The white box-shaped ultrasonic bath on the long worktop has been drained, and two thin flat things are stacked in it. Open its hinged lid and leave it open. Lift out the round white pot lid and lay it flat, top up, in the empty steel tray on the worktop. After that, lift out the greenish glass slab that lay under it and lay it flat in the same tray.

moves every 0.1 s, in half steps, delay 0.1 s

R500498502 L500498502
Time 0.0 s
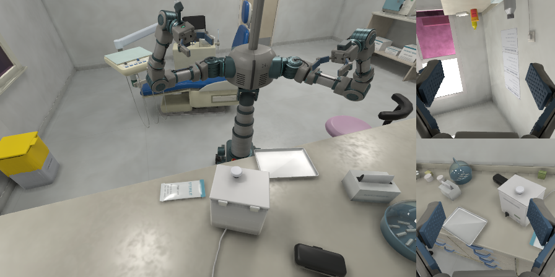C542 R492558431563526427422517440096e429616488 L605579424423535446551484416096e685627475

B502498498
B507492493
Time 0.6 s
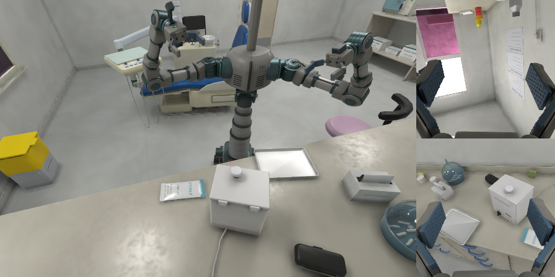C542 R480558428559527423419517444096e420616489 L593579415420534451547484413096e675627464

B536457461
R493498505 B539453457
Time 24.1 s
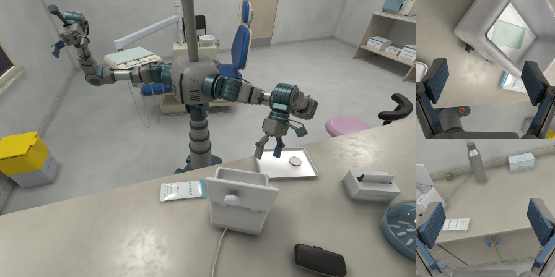C542 R371558431525526407404517479096e338616509 L546629362480588457416462461089e606628436

L416500438533520481500
L420508439535520478500
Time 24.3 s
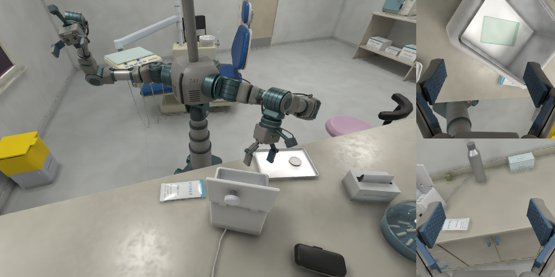C542 R371558431525526407404517479096e338616509 L537629355483594470411473463091e600618423

L425520443537520476505e403432395
L448532461531516479500e417458422
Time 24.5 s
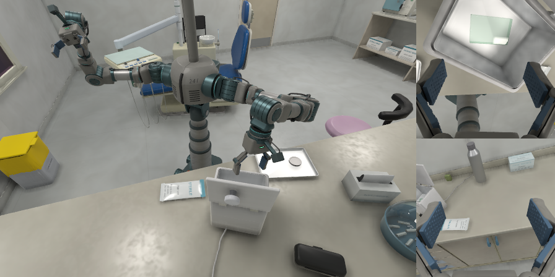C542 R371558431525526407404517479096e338616509 L528631348490598485407485467093e591611410

L478542485522510485500e451488457
L498536502513504490500e481500485
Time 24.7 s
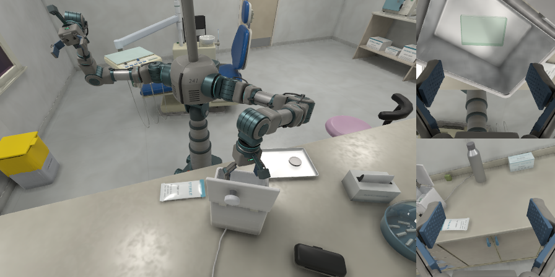C542 R370558431525526407404517479096e338616509 L523635344497600497404496471096e582605401

L505514505
hold
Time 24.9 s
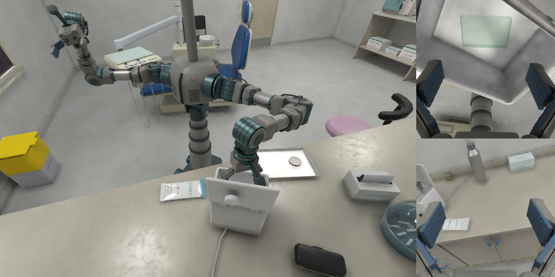C542 R371558431525526407404517479096e338616509 L523639344500600501404500472096e579605399

hold
L500500500
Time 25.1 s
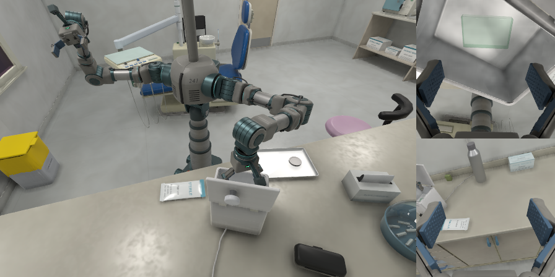C542 R371558431525526407404517479096e338616509 L523639344500600500404500472096e579605399

L499518496
L501540494
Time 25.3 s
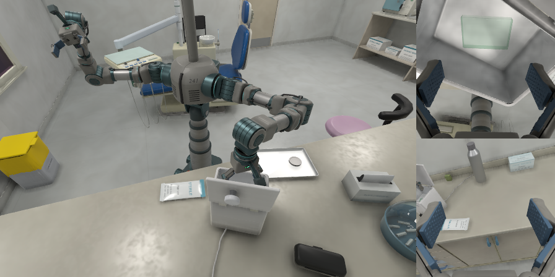C542 R371558431525526407404517479096e338616509 L523640344500600500404500472096e579605399

L503560493500502500500
L503570493
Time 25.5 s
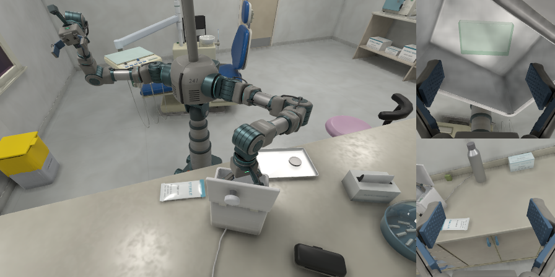C542 R371558431525526407404517479096e338616509 L523645343500600500404500472096e580607399

L502568498
L502556502
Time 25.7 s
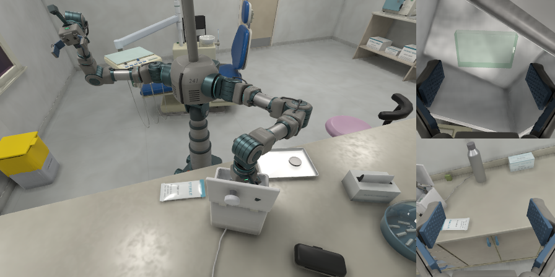C542 R371558431525526407404517479096e338616509 L523654342500600501404500473096e580609399

L500542502
L500532502
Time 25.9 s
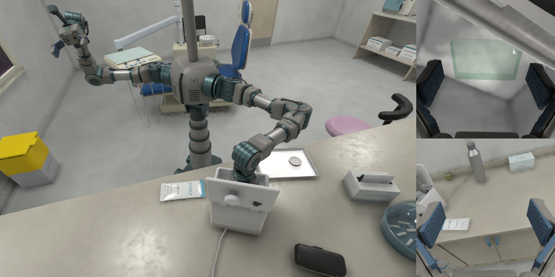C542 R371558431525526407404517479096e338616509 L524660342500600501404500473096e581611399

L500518502
L501506504
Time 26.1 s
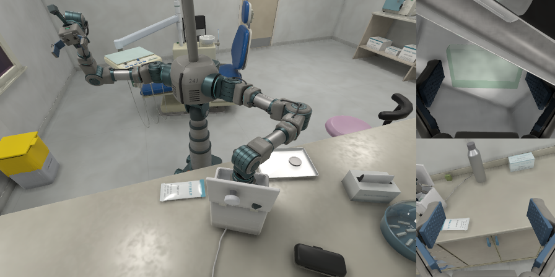C542 R371558431525526407404517479096e338616509 L523663342500600501404500473096e581612399

hold
hold
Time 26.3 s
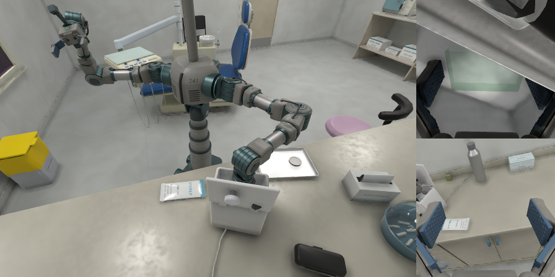C542 R371558431525526407404517479096e338616509 L523664342500600501404500473096e581612399

L500496502498500500460
L500496502500500500460
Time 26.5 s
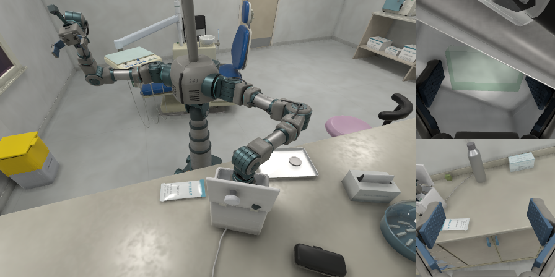C542 R371558431525526407404517479096e338616509 L523664342500600500404500473096e581612399

L498496502500500500460
L500498502500500500460
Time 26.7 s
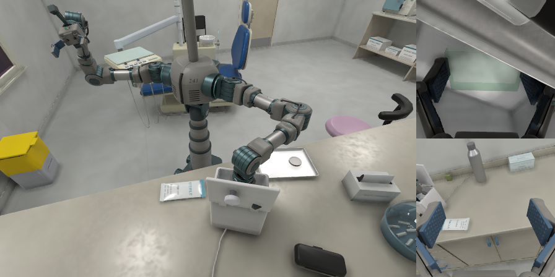C542 R371558431525526407404517479096e338616509 L523664342500600500404500473084e581612399

L500498502500500500490
L500498502500500500490
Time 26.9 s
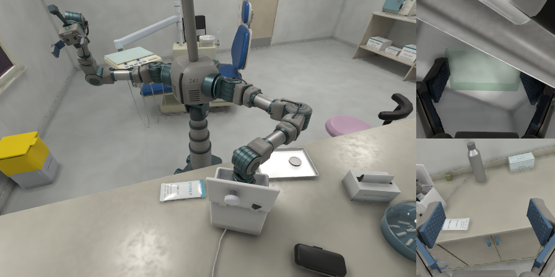C542 R371558431525526407404517479096e338616509 L523664342500600500404500473084e581612399

L500498502500500500490
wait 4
L500470502
L500440502
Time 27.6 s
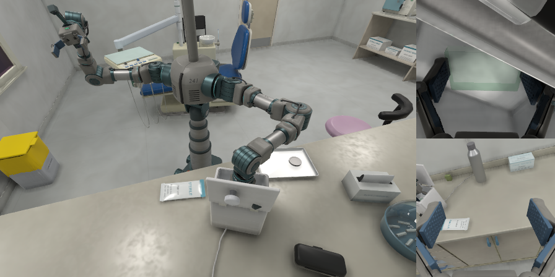C542 R371558431525526407404517479096e338616509 L523664342500600500404500473084e581612399

L498412502
L498398502498500500500e487468494
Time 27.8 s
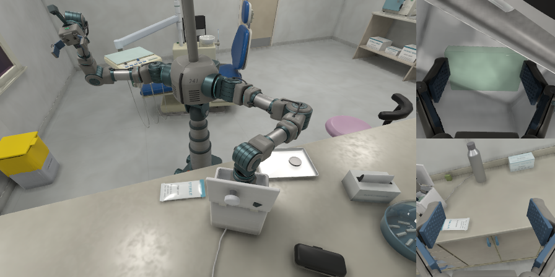C542 R371558431525526407404517479096e338616509 L524658342500600500404500473084e581611399

L498392502492500503500
L503396508485500508500
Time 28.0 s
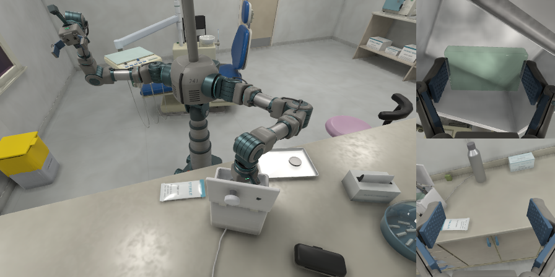C542 R371558431525526407404517479096e338616509 L524648342499600499404499473084e580608399

L521418531481504511500
L543444556481506509500
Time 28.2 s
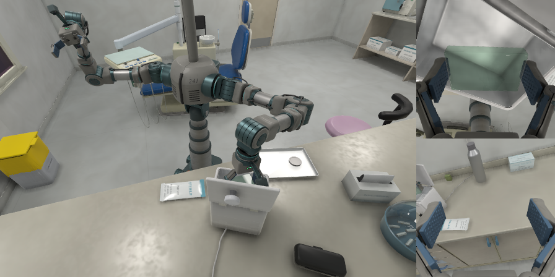C542 R371558431525526407404517479096e338616509 L524636342496600494404495473084e581606400

L558472572483506507500
L563492579485508506500
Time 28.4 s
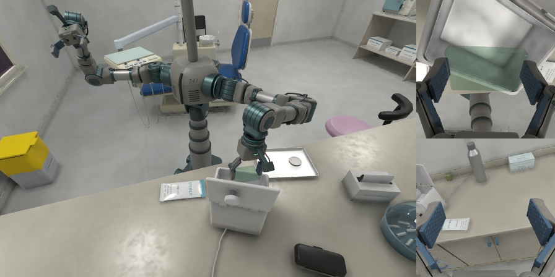C542 R371558431525526407404517479096e338616509 L528630348493599486404490476084e587608406

L563502581485508506500
L563504581486508504500
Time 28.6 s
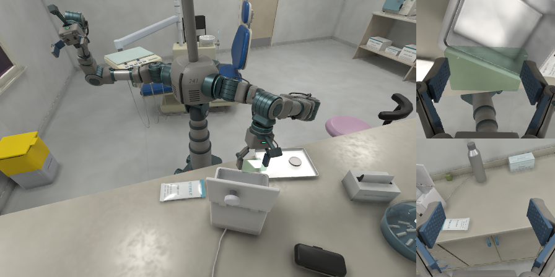C542 R371558431525526407404517479096e338616509 L535629356490597480403486479084e595613415

L563508581490508502500e541560583
L561512582492508501500
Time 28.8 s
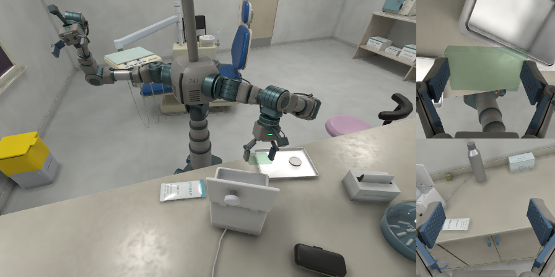C542 R371558431525526407404517479096e338616509 L542630364487596474403483483084e601619424

L561520582496508499500e530552593
L561526580497508496500e526528603
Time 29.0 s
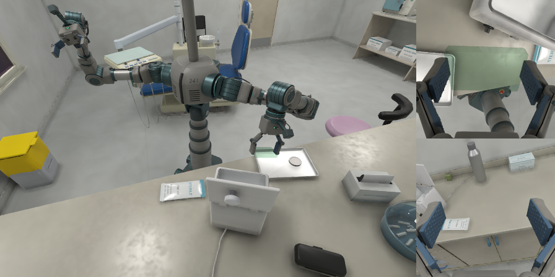C542 R371558431525526407404517479096e338616509 L549632373486595471403482486084e605626434

L561530580501508494500e524512616
L560536578505506491500e516494619
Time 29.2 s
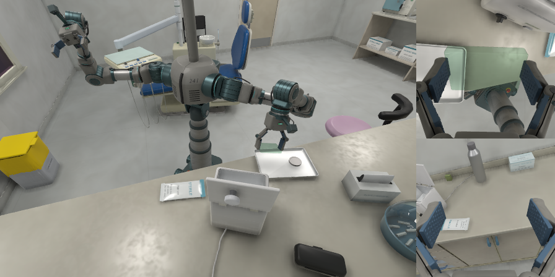C542 R371558431525526407404517479096e338616509 L556635381486594470402483489084e608630445

L558542576506506489500e509478626
L556548574508506489500e501466625
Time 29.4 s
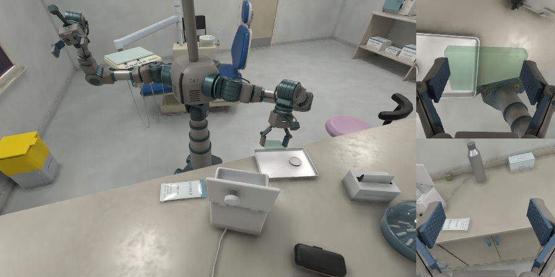C542 R371558431525526407404517479096e338616509 L563639389489595472401486492084e610631459

L551556569512504488500e494480604
L546566560515504490500
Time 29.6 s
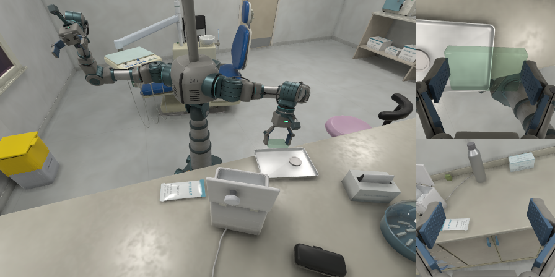C542 R371558431525526407404517479096e338616509 L569645397492596475401490494084e610627473

L535578545517504491500
L524588535519504493500e495502531
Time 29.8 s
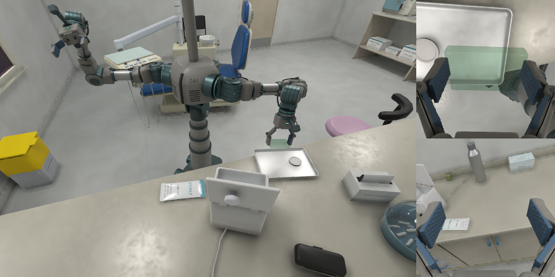C542 R371558431525526407404517479096e338616509 L574653403496598480400495495084e609627482

L512594523519502495500e501500504
L503592510520502497500e506496483
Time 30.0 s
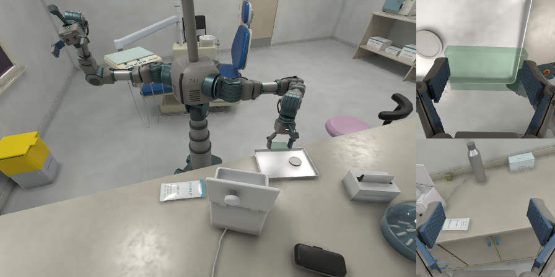C542 R371558431525526407404517479096e338616509 L577663407498599487400497496084e608627486

L501572504516502498500e508496474
L501550504510500498500e505500479
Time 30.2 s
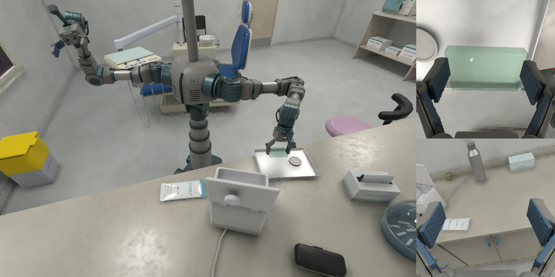C542 R371558431525526407404517479096e338616509 L578674408499600495400499497084e608627485

L499522504506500499500
hold
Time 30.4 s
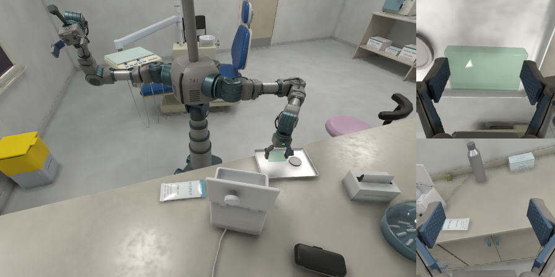C542 R371558431525526407404517479096e338616509 L578680407500600499400500497084e609627483

hold
L500496502
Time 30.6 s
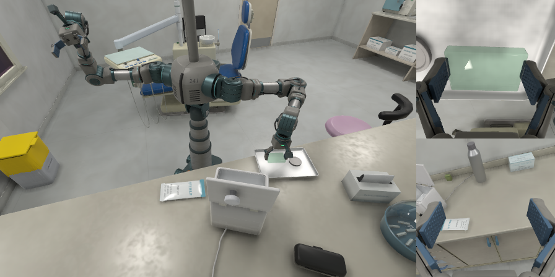C542 R371558431525526407404517479096e338616509 L578681408500600501400500497084e609627482

L500498502
L500510502
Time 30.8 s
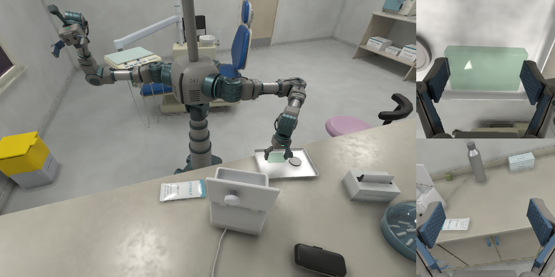C542 R371558431525526407404517479096e338616509 L578681408500600501400500497084e609627482

L498524502
L500528502
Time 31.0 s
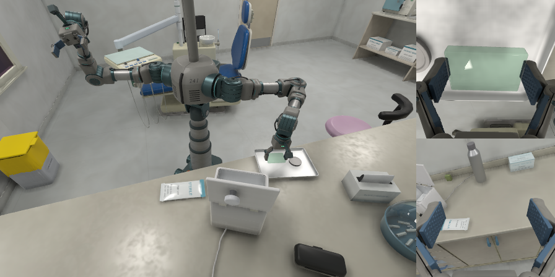C542 R371558431525526407404517479096e338616509 L578682408500600501400500497084e609627482

L500526502
L499516504e498510500
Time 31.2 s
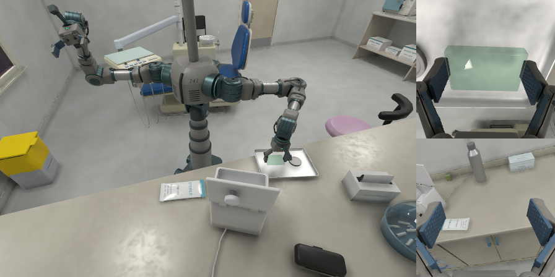C542 R371558431525526407404517479096e338616509 L578686408500600501400500497084e609627482

L499508504
hold
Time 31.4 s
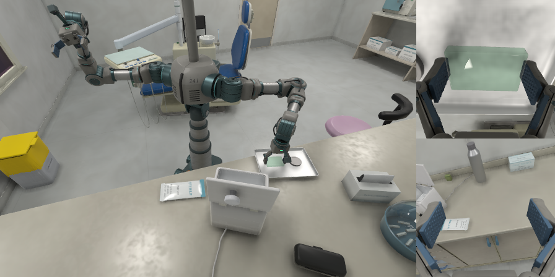C542 R371558431525526407404517479096e338616509 L578688408500600501400500497084e609628482

hold
hold
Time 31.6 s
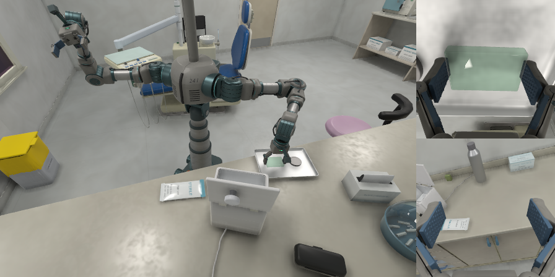C542 R371558431525526407404517479096e338616509 L578689408500600500400500497084e609628482

L500498502500500500512
hold
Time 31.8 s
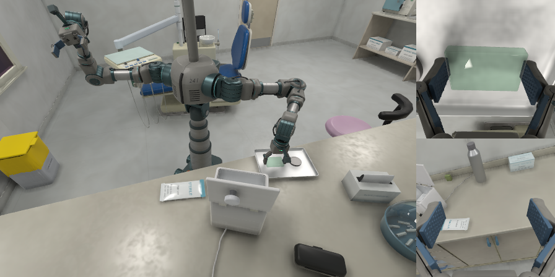C542 R371558431525526407404517479096e338616509 L578689408500600500400500497084e609628482

hold
hold
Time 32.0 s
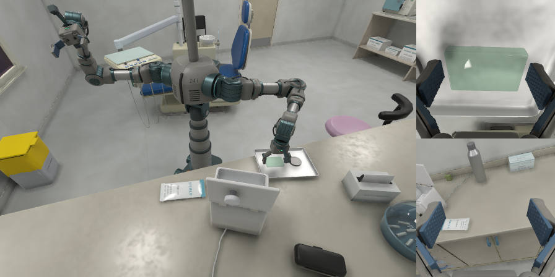C542 R371558431525526407404517479096e338616509 L578689408500600500400500497096e609628482

L498492502
L498468502
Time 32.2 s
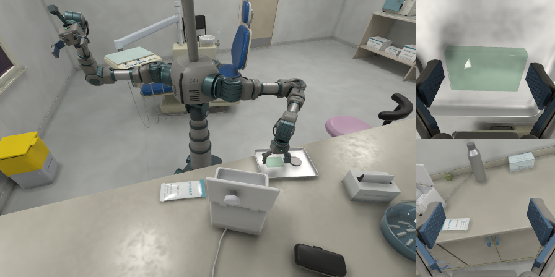C542 R371558431525526407404517479096e338616509 L578689408500600500400500497096e609628482

L500440500498500500500e500496502
L502414500494500499500e499496506
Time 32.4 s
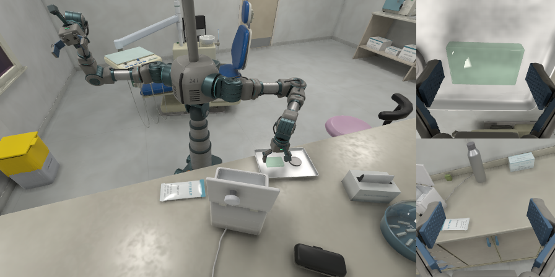C542 R371558431525526407404517479096e338616509 L577685408500600500400500497096e609627482

L502398500489500496500e501492506
Re500498500 L500392500487500494500e501490504
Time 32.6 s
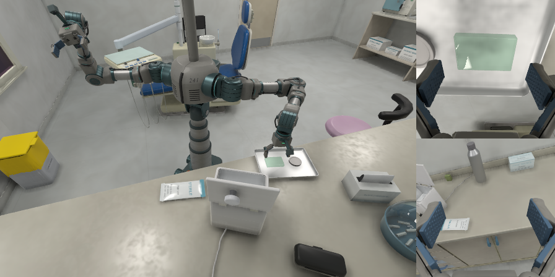C542 R371558431525526407404517479096e338616509 L578675407501600497400501497096e609627483

L500392500487500494500
L502392500485500492500e503466504
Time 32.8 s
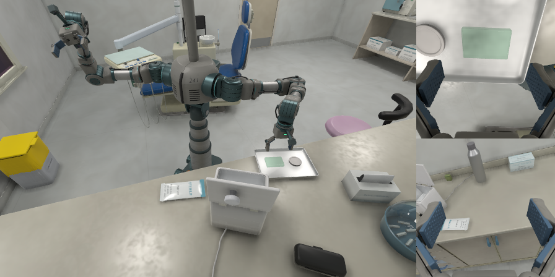C542 R371558431525526407404517479096e338616510 L578663408503600492400503497096e609626484

L502396500485500492500e502458498
L500416500489500496500e502472490
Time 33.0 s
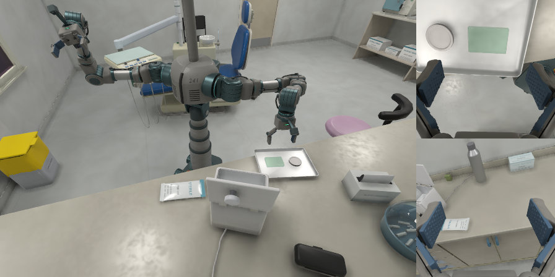C542 R371558431525526407404517479096e338616510 L578652407506599486400506496096e609623484

L500440500491500497500e502490488
L502466500
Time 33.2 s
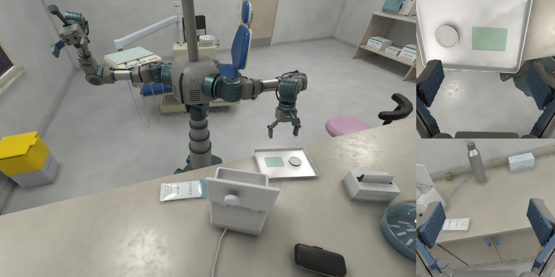C542 R371558431525526407404517479096e338616510 L578644407508598482400507496096e609620483

hold
hold
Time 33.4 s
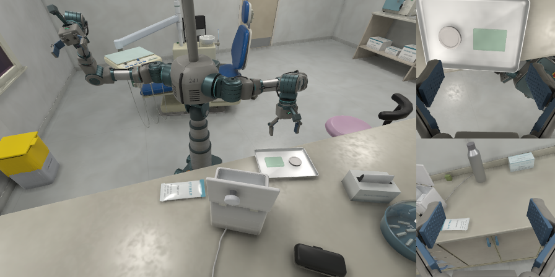C542 R371558431525526407404517479096e338616510 L578641407508598481400507496096e609619483

L500498502
hold
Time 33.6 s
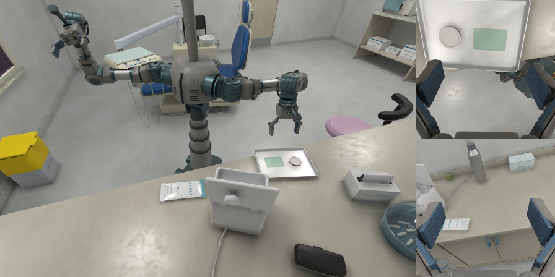C542 R371558431525526407404517479096e338616510 L578641407508598481400507496096e609619483

hold
hold
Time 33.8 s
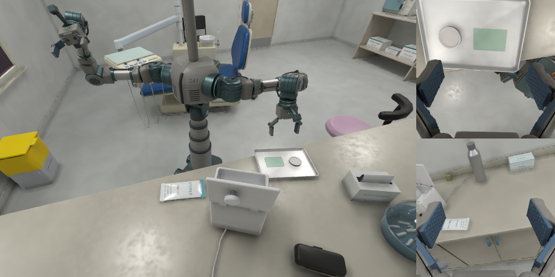C542 R371558431525526407404517479096e338616510 L578641407508598481400507496096e609619483

hold
hold
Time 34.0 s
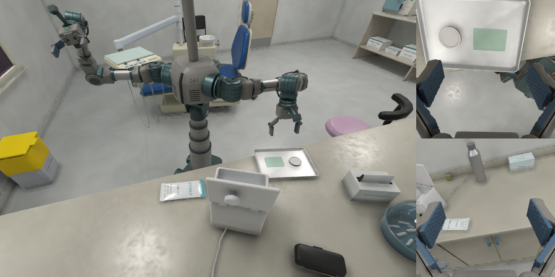C542 R371558431525526407404517479096e338616510 L578641407508598481400507496096e609619483

hold
hold
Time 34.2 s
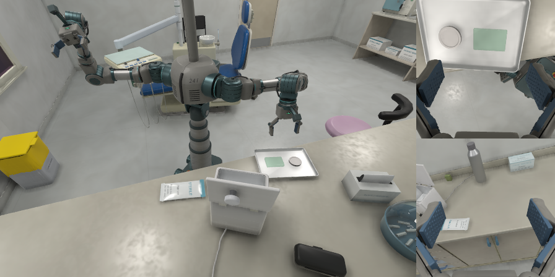C542 R371558431525526407404517479096e338616510 L578641407508598481400507496096e609619483

done
